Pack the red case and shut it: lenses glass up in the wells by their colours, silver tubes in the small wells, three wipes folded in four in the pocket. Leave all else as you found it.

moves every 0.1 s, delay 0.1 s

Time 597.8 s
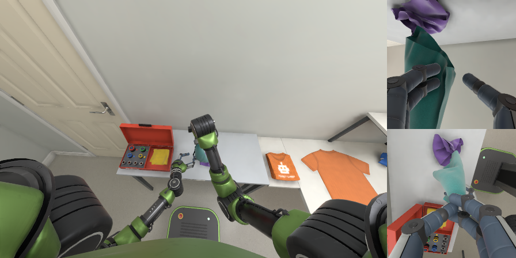C554 R503653341500600500522500402000t500501644i512505648m488497644e540653266 L493700337558543569424500565031t500525646i512476647m488476647e425653220

L490496491494515506500
L492495494494516506500
L493495499495516506500
L494495502497515506500
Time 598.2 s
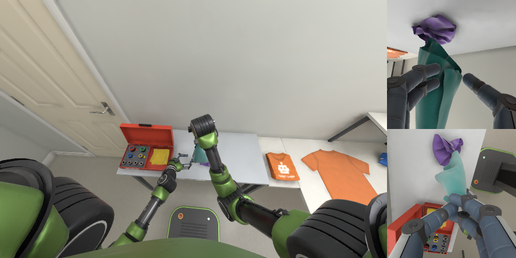C554 R504653341500600500522500402000t500501644i512505648m488497644e540653267 L490699335566551555436501577032t500525646i512476647m488476647e429651215

L495495505498514505500
L495496505498513504500
L497496505498511503500
L498497503498509503500
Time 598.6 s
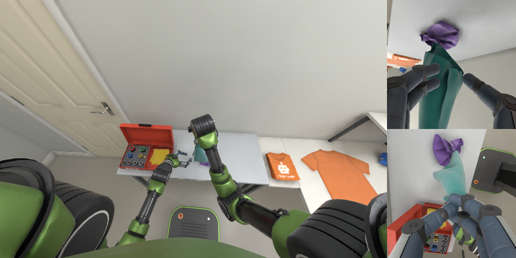C554 R504653341500600500522500402000t500501644i512505648m488497644e540653267 L488698337571557541450500587032t500525646i512476647m488476647e438653215

L499498502499506502500
hold
hold
hold
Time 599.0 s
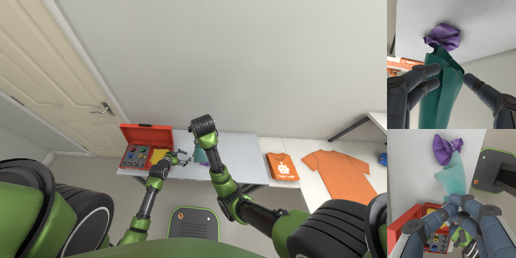C554 R504653341500600500522500402000t500501644i512505648m488497644e540653266 L488697337572559536455500589032t500525646i512476647m488476647e440654217

hold
hold
hold
hold
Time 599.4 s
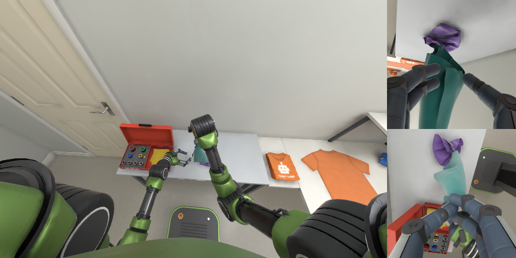C554 R504653341500600500522500402000t500501644i512505648m488497644e540653267 L488698337572559536455500589032t500525646i512476647m488476647e440654217

hold
hold
hold
hold
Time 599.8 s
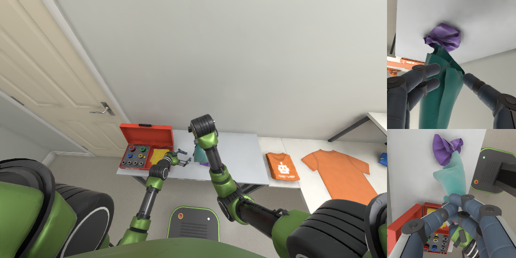C554 R504653341500600500522500402000t500501644i512505648m488497644e540653266 L488698337572559536455500589032t500525646i512476647m488476647e440654217

hold
hold
hold
hold
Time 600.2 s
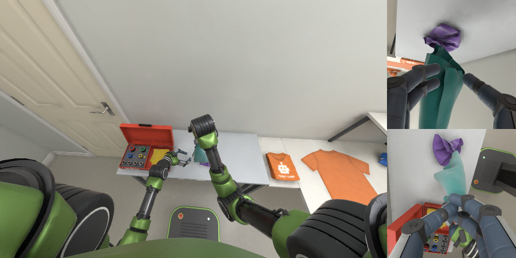C554 R504653341500600500522500402000t500501644i512505648m488497644e540653267 L488698337572559536455500589032t500525646i512476647m488476647e440654217

hold
hold
L503500500
L506501501
L510501503
